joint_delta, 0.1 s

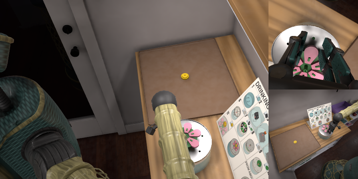R joints 155 74 29 140 -78 -81 -97, 462 -343 147, 0 0 -100, 45 89 0, 38. Torso joints 628. Base. Camera 90 -832 1142, 33 59 -74, 76 -63 -16

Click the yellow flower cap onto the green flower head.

R500500500500500500500508 B500500500
